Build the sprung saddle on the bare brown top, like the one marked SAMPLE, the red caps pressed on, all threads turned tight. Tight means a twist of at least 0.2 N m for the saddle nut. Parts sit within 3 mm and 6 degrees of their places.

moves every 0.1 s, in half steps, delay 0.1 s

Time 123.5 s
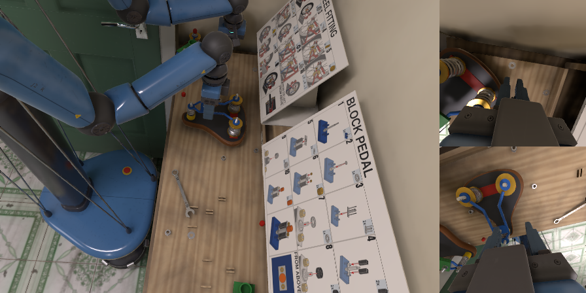C559 R514680390500600500488500401053e447641351 L531698481501598521600500495015e453641449

hold
hold
hold
hold
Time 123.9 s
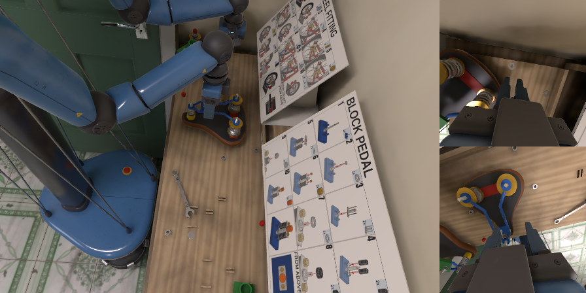C559 R514680391500600499488499401053e447641351 L532698482501598520600500495015e453641449

hold
hold
hold
hold
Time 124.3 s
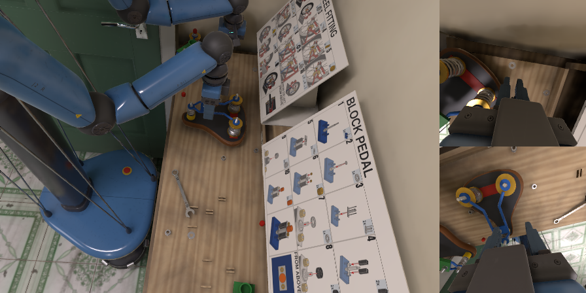C559 R514680391500600500488500401053e447641351 L531698482501598521600500495015e453641449

hold
hold
hold
R500498500e502512502 L500496500e500512500
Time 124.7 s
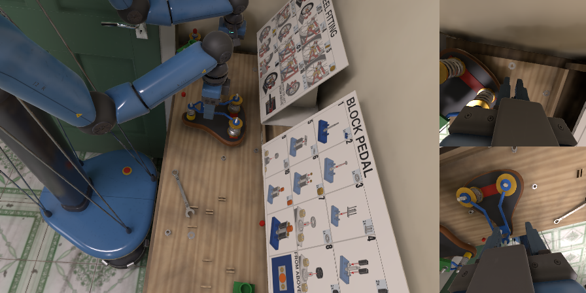C559 R514680391500600499488499401053e447641351 L531698482501598521600500495015e453641449

R500498500e506522504 L500498500e500524500
Re506526504 Le500528500
Re506522504 Le502524500
R500500500e504518502 L500500500e502520500
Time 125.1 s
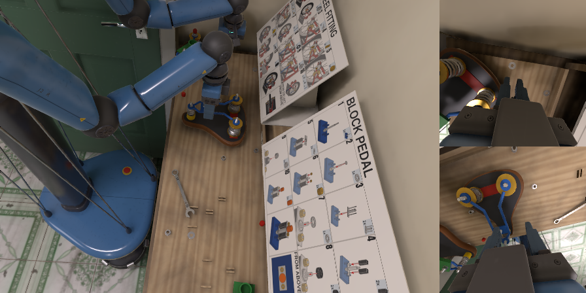C559 R514680391500600500488500401053e449645352 L532698482501598521600500495015e454646449

hold
hold
hold
hold
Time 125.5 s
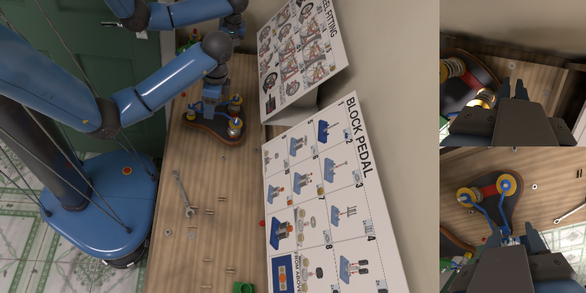C559 R514680391500600500488500401053e449646352 L531698482501598521600500495015e454648449

R507512474506512498472
R516524447512528494500
R524530431522544489500
R528532425530558487500
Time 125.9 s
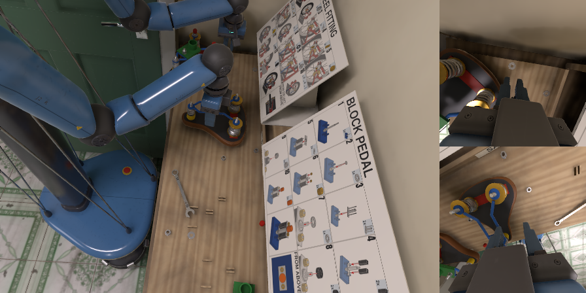C559 R517685382505600508470509405030e445649345 L532698482501598520600500495015e454648449

R526528429532566489500
R524524439532566489500
R522522447534566491500
R522520451536566491500
